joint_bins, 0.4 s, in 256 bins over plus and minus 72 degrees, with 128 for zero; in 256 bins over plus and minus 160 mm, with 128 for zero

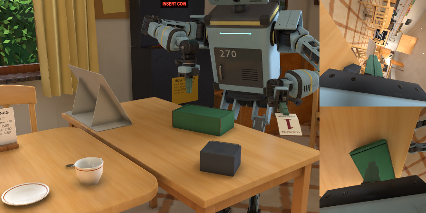R joints 122 29 -110 105 95 -73 -6, 464 -110 169, 0 0 -100, -99 16 0, 0. L joints 72 51 -72 100 -14 -71 6, 642 380 165, 87 42 -25, 22 12 97, 0. Torso joints 444. Base. Camera 1976 642 541, -83 -50 -26, -52 86 -1

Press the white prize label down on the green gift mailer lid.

128 111 131 97 139 123 182 1 125 121 121 147 120 112 126 8 128 128 128 128
